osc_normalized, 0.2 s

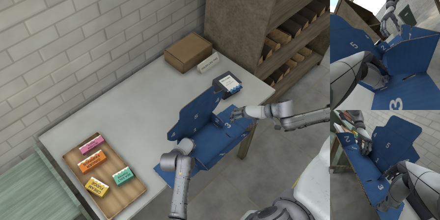R 509 -184 861, 28 19 -94, 78 53 34, 82, tips 11 2 134, 25 100 135, 7 100 135, -11 101 131. L 593 95 817, 19 -27 -94, -20 93 -31, 0, tips 19 -49 131, 25 -64 136, 6 -62 133, -11 -58 131. Base. Camera 81 634 2173, 46 -37 -81, -67 -74 -4

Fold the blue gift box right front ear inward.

[-0.212, 0.071, 0.024, 0.147, -0.187, 0.180, -0.85, -0.007, -0.024, 0.000, 0.000, 0.024, 0.000, 0.000, 0.022, 0.000, 0.000, 0.023, 0.000, -0.002, -0.002, 0.002, 0.000, 0.000, 0.000, 1.00, 0.000, 0.000, 0.000, 0.000, 0.000, 0.000, 0.000, 0.000, 0.000, 0.000, 0.000, 0.000, 0.000, 0.000, 0.000]
